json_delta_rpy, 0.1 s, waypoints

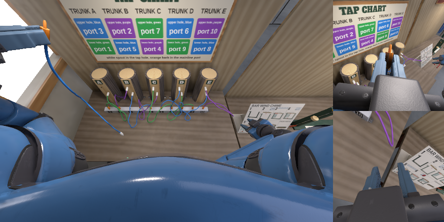R 332 -462 1136, 59 -9 -80, 53 -71 47, 37. L 369 295 1593, 68 -69 -26, -71 -70 0, 14. Base. Head 0 62. Camera 95 0 1738, 47 0 -88, 0 -100 0

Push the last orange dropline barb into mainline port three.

{"right": {"position": {"x": 0.2, "y": -0.8, "z": 0.8}, "rotation": {"roll": 0.3, "pitch": 0.0, "yaw": 0.0}}, "left": {"position": {"x": 0.4, "y": 0.1, "z": -0.4}, "rotation": {"roll": -0.8, "pitch": -0.4, "yaw": 0.0}, "grip": 0.00}, "base": {"forward": 0.0, "left": -0.6, "turn_left": 0.0}, "head": {"pan": 0.0, "tilt": -0.5}}
